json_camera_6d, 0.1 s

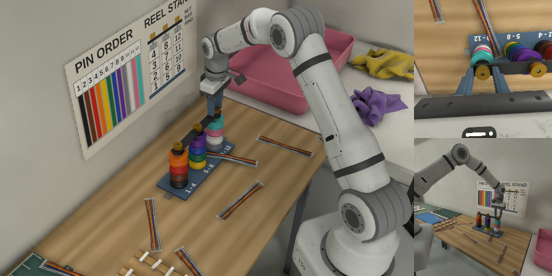R 25 -93 1530, -1 75 67, -52 56 -64, 34. Base. Camera 1896, 1 -75 -66
{"arm": {"position": [0.025, -0.093, 1.530], "rotation": [0.855, 0.353, -0.380, -0.518, 0.564, -0.642], "gripper": 0.034}, "base": [0.000, 0.000, 0.000]}

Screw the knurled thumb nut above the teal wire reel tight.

{"arm": {"position": [0.025, -0.092, 1.530], "rotation": [1.000, 0.027, -0.009, -0.025, 0.665, -0.746], "gripper": 0.034}, "base": [0.000, 0.000, 0.000]}
